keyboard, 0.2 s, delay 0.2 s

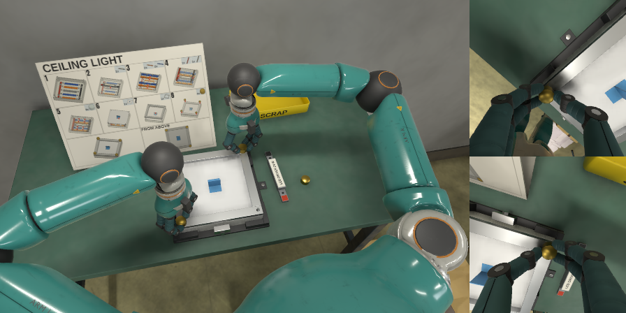R 29 668 518, 2 100 1, 84 -2 53, 14, tips 0 -16 145, 12 15 146, -12 15 146. L -118 668 301, 0 100 0, 58 0 82, 14, tips 0 16 145, 12 -14 146, -12 -15 147. Base. Camera 738, 1 81 59, 100 -1 0

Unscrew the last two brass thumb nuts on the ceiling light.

R> q24 x14 L> a1 q24 x14 thumb 0 -5 -4 index 0 4 -3 middle 0 5 -3
